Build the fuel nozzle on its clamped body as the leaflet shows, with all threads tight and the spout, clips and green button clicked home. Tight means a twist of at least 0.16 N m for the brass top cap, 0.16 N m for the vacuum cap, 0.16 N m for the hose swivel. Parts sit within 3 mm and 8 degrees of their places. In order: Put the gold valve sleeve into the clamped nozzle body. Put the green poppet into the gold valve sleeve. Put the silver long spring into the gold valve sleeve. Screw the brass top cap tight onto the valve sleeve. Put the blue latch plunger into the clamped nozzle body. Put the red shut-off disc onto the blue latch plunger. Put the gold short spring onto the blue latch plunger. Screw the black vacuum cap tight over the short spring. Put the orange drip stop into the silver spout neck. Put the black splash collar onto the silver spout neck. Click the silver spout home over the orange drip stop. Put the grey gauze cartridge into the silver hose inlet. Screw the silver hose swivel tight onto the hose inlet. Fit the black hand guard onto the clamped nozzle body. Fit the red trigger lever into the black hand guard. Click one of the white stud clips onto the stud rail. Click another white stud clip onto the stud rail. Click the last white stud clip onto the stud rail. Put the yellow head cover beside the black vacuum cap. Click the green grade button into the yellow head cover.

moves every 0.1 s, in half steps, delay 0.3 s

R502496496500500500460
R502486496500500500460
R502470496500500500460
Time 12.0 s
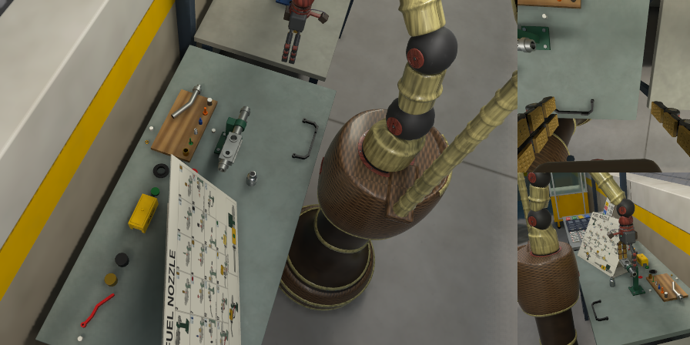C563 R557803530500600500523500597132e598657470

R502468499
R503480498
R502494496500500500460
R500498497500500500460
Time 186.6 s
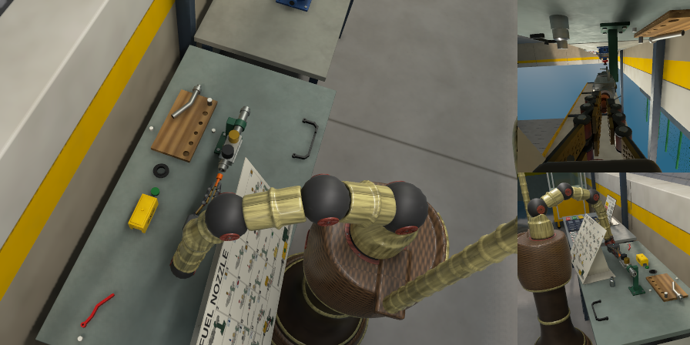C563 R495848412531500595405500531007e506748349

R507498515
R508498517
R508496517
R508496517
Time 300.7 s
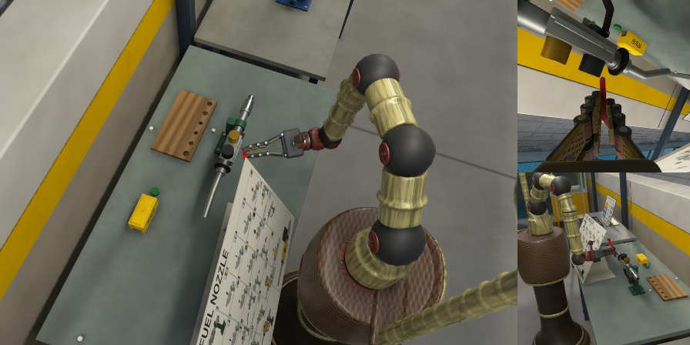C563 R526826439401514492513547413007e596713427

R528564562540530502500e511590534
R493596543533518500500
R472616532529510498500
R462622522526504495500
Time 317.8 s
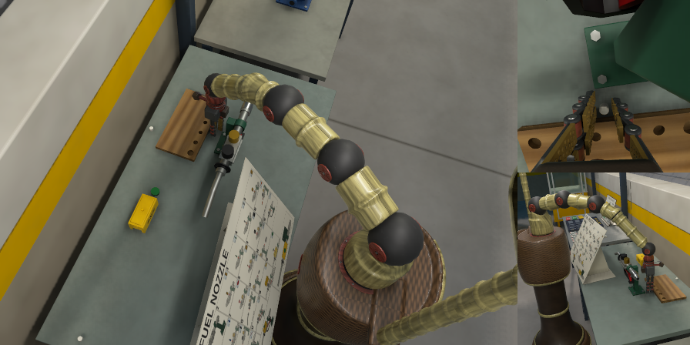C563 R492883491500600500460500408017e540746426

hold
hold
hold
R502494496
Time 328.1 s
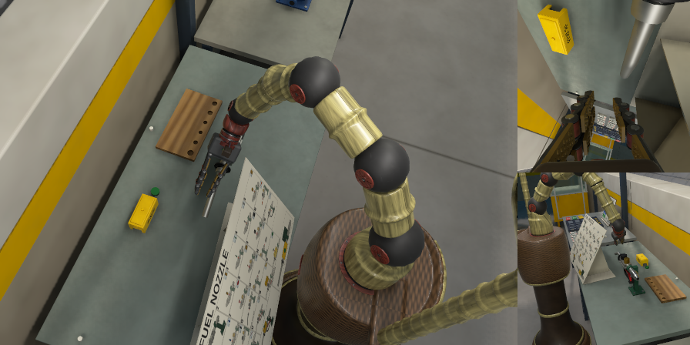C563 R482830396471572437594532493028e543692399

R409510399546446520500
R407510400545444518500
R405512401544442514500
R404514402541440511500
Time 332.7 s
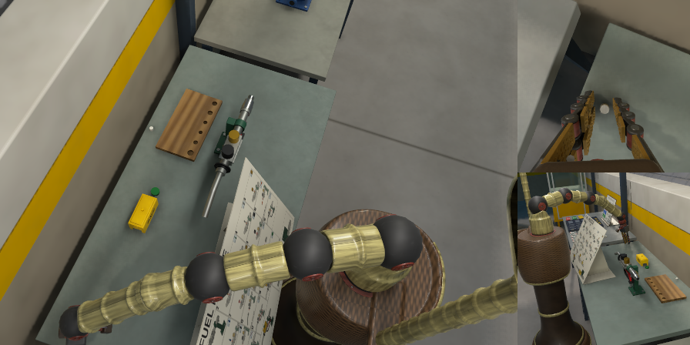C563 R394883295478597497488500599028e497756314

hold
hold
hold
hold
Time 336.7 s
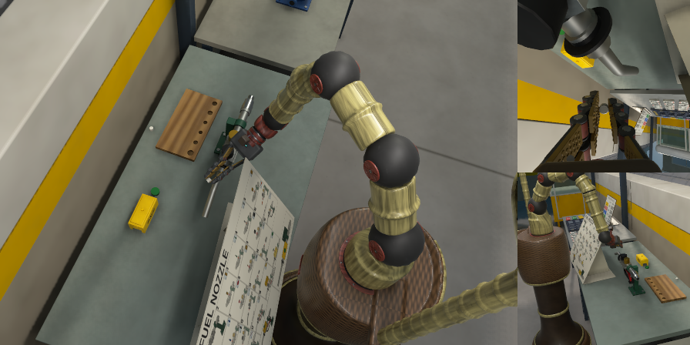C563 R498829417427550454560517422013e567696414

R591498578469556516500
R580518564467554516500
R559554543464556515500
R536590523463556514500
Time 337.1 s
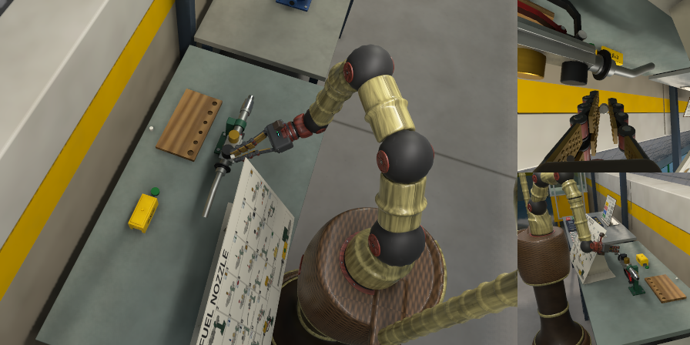C563 R517827435410537478524503403013e586700422

R518614506463554514500e507634545
R508612501465550514500
R496586501474538512500
R484554502483524508500
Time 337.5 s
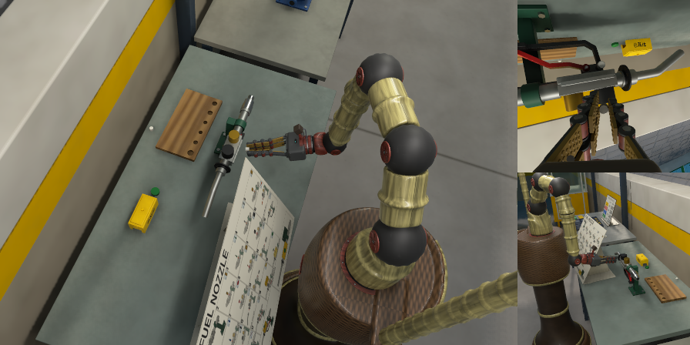C563 R526842442403525506488478403013e594720430

R480522503492510503500
R481506502
hold
hold
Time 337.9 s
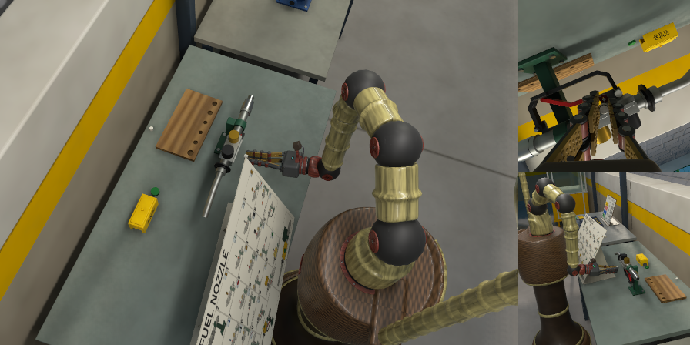C563 R524855443405521521472463411013e590736433

R500496497500500500500
hold
hold
hold
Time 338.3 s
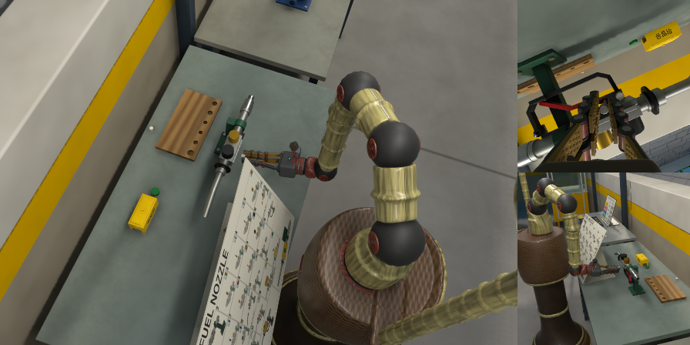C563 R523855443405521521472463411013e588736433

hold
R499498493
R498498491
hold
hold
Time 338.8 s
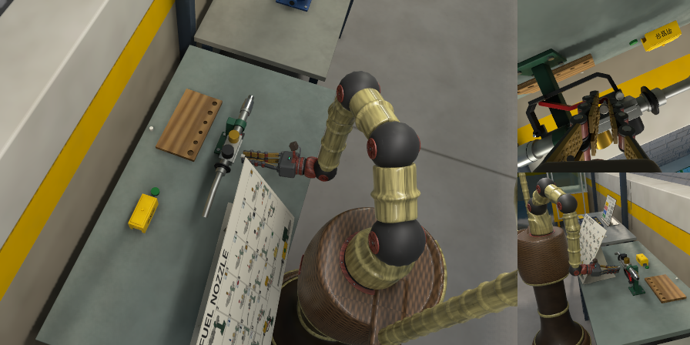C563 R522855443405521521472463411013e588736433

hold
R496498501504500499500
R488500504508500497500
R484500505510500497500
R484498505510500497500
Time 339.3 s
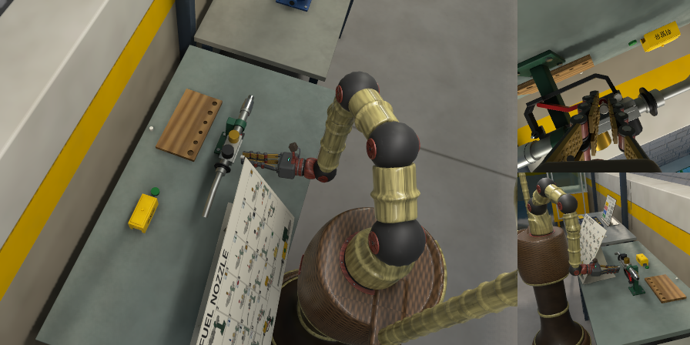C563 R522855442405521521472464411013e587736432

R485498504
R488496504
R487496503
R487496503
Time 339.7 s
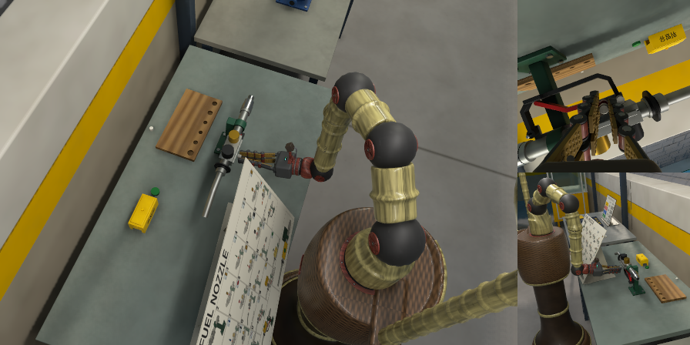C563 R519856444405522523471470409013e584736432

hold
hold
hold
R493494501
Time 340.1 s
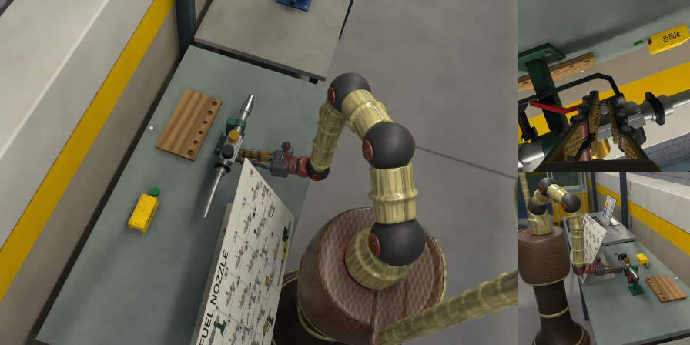C563 R516856445405522523471470409013e581736431

R487494503
R479494506
R472494509
R472494509
R467494510
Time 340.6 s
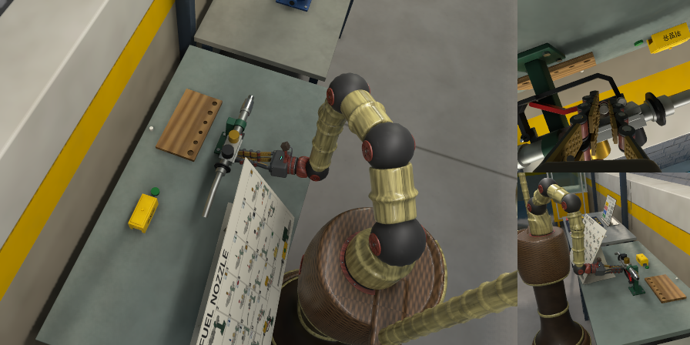C563 R516856445405522523471469409013e580737431

hold
hold
R476494508
R486494505
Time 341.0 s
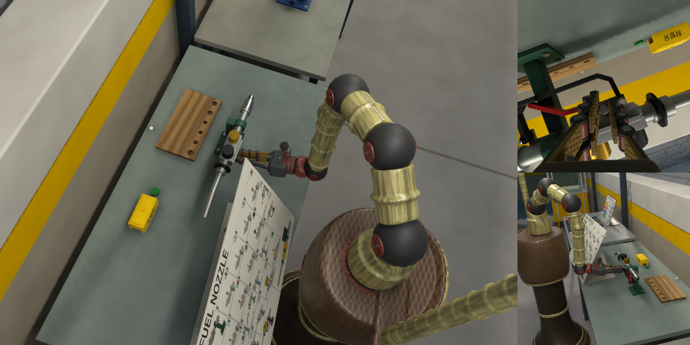C563 R515856445405522523471469410013e579737431

R494494502
R500494500
R502494499
R500494497503498500510
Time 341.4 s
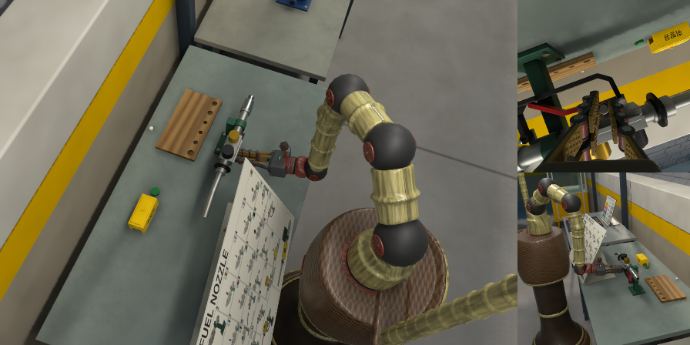C563 R515856445405522523471469409013e580737431

R500494497502498499506
hold
hold
R502494499501500502500
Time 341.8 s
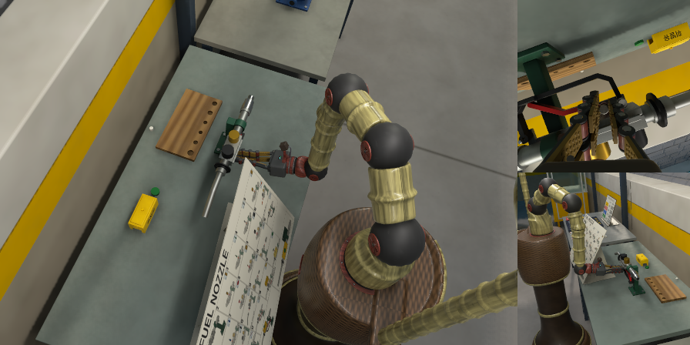C563 R515856445405522523471470409013e580737431

R502496499501502504500
R502496499503502508500
R500498497505504514500
R499500496508506519500
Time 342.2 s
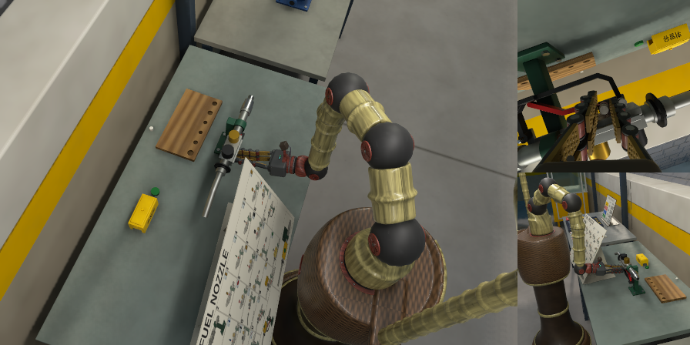C563 R515856445405522522471470409019e581736431

R499500496507508522500
R499502496507508522500
R499500496506506518500
R499500496504504512500
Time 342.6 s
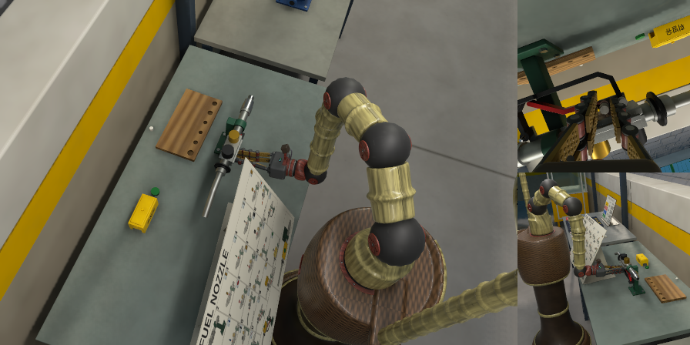C563 R515857445404511526471470409019e580746431

hold
hold
hold
R503496498500500500488
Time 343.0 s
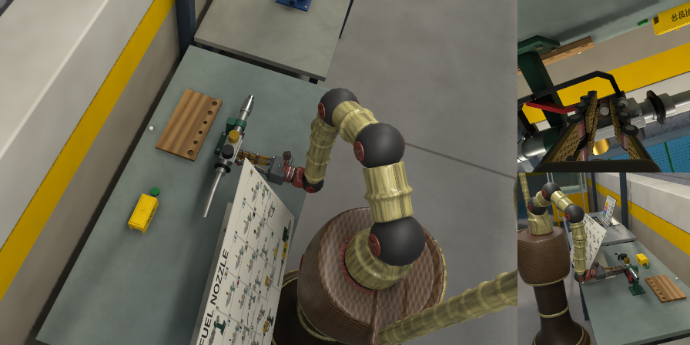C563 R514857445405500530471470409019e579753431

hold
hold
R500496497
hold
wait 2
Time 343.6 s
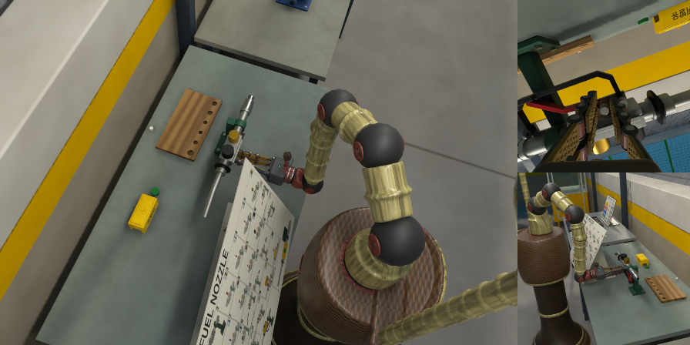C563 R514857445405500530471470409015e579753431

hold
hold
hold
hold
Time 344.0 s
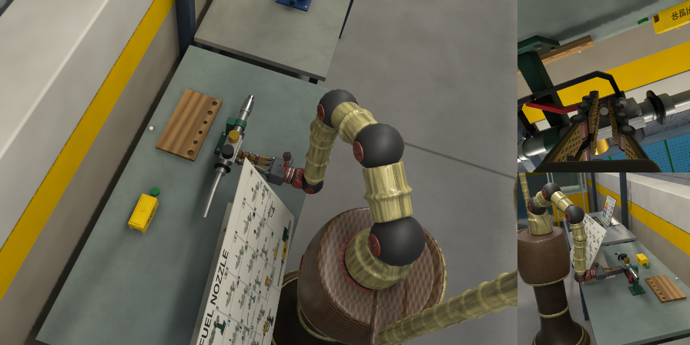C563 R514857445405500530471470409014e579753431

hold
R497496500
R491496502
R484496502
R476496506
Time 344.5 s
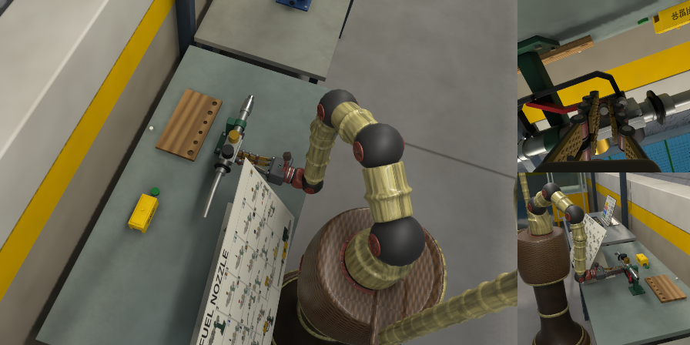C563 R514857445405500530471470409013e578753430

R471496508
R469498509502498499500
R469496509
R472496509
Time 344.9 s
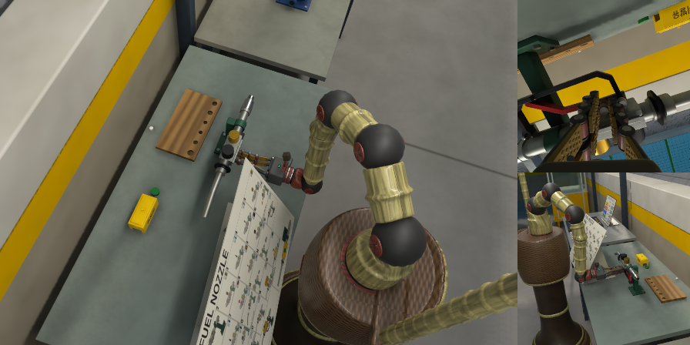C563 R514857445405499531471470409013e577754430

hold
hold
hold
R481496505
